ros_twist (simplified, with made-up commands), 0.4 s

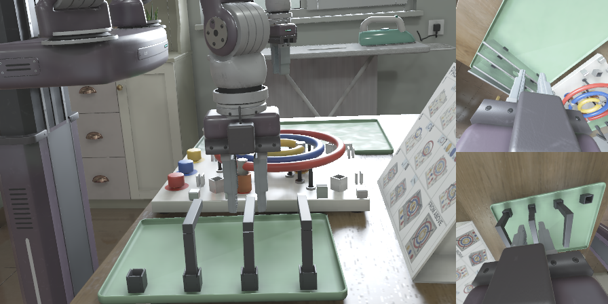R 358 -428 129, 0 0 -100, -100 -3 0, 28. L 403 356 201, 0 0 -100, 48 -88 0, 28. Base. Camera 416 -1059 383, -12 95 -28, 99 10 -7

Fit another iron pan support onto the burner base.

right_twist: {linear: {x: 0.000, y: 0.004, z: -0.022}, angular: {x: 0.00, y: 0.00, z: 0.00}}
right_gripper: {position: 0.028}
left_twist: {linear: {x: 0.000, y: 0.000, z: 0.000}, angular: {x: 0.00, y: 0.00, z: 0.00}}
left_gripper: {position: 0.028}
cmd_vel: {linear: {x: 0.000, y: 0.000}, angular: {z: 0.000}}
